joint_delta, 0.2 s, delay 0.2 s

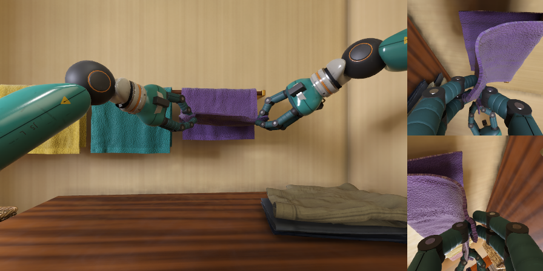R joints 99 83 -68 97 -77 27 6, 682 -201 1035, 68 58 -45, -48 -12 -87, 0, tips 0 -7 146, 12 5 147, -12 5 147. L joints 71 30 -17 100 -136 50 6, 680 -3 1041, 71 -68 -17, 14 -10 98, 0, tips 0 6 146, 12 -5 147, -12 -5 148. Torso joints 396. Base. Head -4 0. Camera 187 -6 994, 100 -7 0, -7 -100 0

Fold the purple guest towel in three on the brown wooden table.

R520515522506505509516501t500526484i500480489m500480488 L538502517507501539533500t500472483i500522488m500524487 E500501
